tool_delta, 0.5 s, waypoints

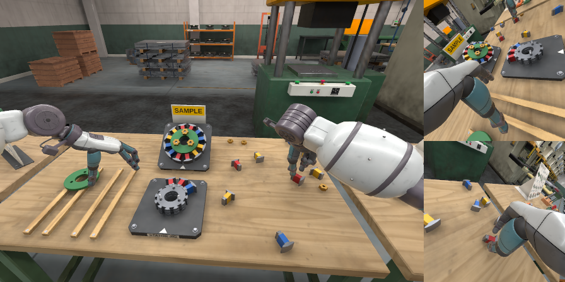R 311 460 544, -1 100 0, 87 1 50, 13, tips 22 34 153, 23 82 155, 9 54 93. L -330 443 507, 1 100 1, -81 1 -59, 119, tips 21 14 152, 30 -128 154, 5 -130 154. Base. Head 4 32. Camera 520, 0 53 85, 100 0 0

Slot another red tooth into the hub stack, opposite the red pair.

R501507531500500499500t500499500i500500500m500500500 L500500500t500500500i500498499m500500500 B500500500
